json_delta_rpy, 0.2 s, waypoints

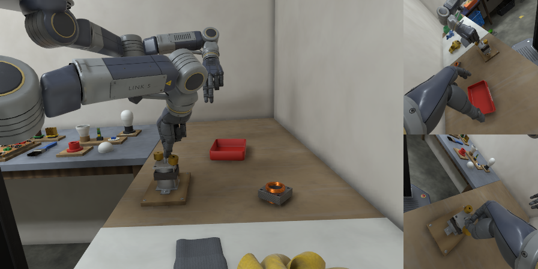R 410 182 107, 0 0 -100, -68 73 0, 0, tips 25 52 118, 16 55 124, 7 45 62, -10 43 56, -22 42 51. L 418 525 207, 0 0 -100, -27 96 0, 96, tips 15 12 123, 24 -105 124, 6 -106 125, -10 -40 66, -21 -39 60. Base. Camera 692 -389 326, -31 91 -26, 95 31 -6

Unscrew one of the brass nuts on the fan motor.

{"right": {"position": {"x": 4.5, "y": -2.5, "z": 0.7}, "rotation": {"roll": -0.5, "pitch": -0.1, "yaw": -0.3}, "thumb": {"thumb_x": -7.3, "thumb_y": 2.0, "thumb_z": -0.9}, "index": {"index_x": 2.9, "index_y": -16.4, "index_z": -6.9}, "middle": {"middle_x": 0.0, "middle_y": -0.5, "middle_z": 0.2}, "ring": {"ring_x": -0.1, "ring_y": -0.1, "ring_z": -0.2}, "little": {"little_x": 0.4, "little_y": 0.0, "little_z": -0.1}}, "left": {"position": {"x": 0.7, "y": -0.1, "z": -0.4}, "thumb": {"thumb_x": 0.0, "thumb_y": -0.3, "thumb_z": 0.1}, "index": {"index_x": -0.8, "index_y": -0.3, "index_z": -0.1}, "ring": {"ring_x": -0.1, "ring_y": -0.2, "ring_z": -0.1}, "little": {"little_x": 0.1, "little_y": -0.3, "little_z": 0.7}}, "base": {"forward": -0.1, "left": 0.0, "turn_left": 0.0}}
